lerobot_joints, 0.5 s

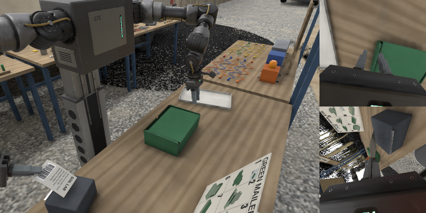R joints 31 97 -118 100 52 45 -17, 248 -509 961, 61 70 -36, -40 -12 -91, 0. L joints 91 27 -110 112 -70 -16 -5, 493 188 942, 17 0 -99, 3 -100 0, 32. Torso joints 822. Base. Camera 784 -698 1483, -41 73 -54, 86 50 2
{"right_j1.pos": 30.6, "right_j2.pos": 96.9, "right_j3.pos": -118.3, "right_j4.pos": 99.8, "right_j5.pos": 51.8, "right_j6.pos": 45.0, "right_j7.pos": -16.8, "right_grip.pos": 0, "left_j1.pos": 91.0, "left_j2.pos": 26.9, "left_j3.pos": -110.3, "left_j4.pos": 112.1, "left_j5.pos": -70.2, "left_j6.pos": -16.3, "left_j7.pos": -4.8, "left_grip.pos": 29, "t1.pos": 821.6, "forward.pos": 0.0, "left.pos": 0.0, "turn_left.pos": 0.0}

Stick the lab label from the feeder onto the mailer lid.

{"right_j1.pos": 30.3, "right_j2.pos": 97.3, "right_j3.pos": -117.0, "right_j4.pos": 102.6, "right_j5.pos": 49.3, "right_j6.pos": 43.1, "right_j7.pos": -19.0, "right_grip.pos": 0, "left_j1.pos": 90.9, "left_j2.pos": 26.9, "left_j3.pos": -110.3, "left_j4.pos": 112.0, "left_j5.pos": -70.1, "left_j6.pos": -16.3, "left_j7.pos": -4.9, "left_grip.pos": 29, "t1.pos": 821.6, "forward.pos": 0.0, "left.pos": 0.0, "turn_left.pos": 0.0}
